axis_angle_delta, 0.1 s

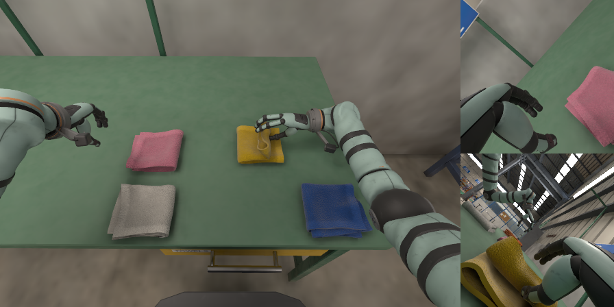R 572 -106 863, 0 72 -70, 0 70 72, 48, tips 10 18 104, 18 78 106, 4 79 106. L 501 308 949, 14 0 -99, -99 0 -14, 39, tips 13 -14 104, 18 -65 105, 4 -65 105. Base. Head 0 45. Camera 149 1 1342, 60 0 -80, 0 -100 0

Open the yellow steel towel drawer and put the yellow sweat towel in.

right position: -0.1 0.0 0.3; rotation: -1.00 0.03 0.00 2.0; gripper: 5.1; thumb: -0.1 -0.1 0.0; index: 0.0 0.5 -0.1; middle: 0.0 0.4 -0.1
left position: 0.0 0.0 0.0; gripper: 3.9; thumb: 0.0 0.0 0.0; index: 0.0 0.0 0.0; middle: 0.0 -0.1 0.0
base: 0.0 0.0 0.0
head: 0.0 0.2
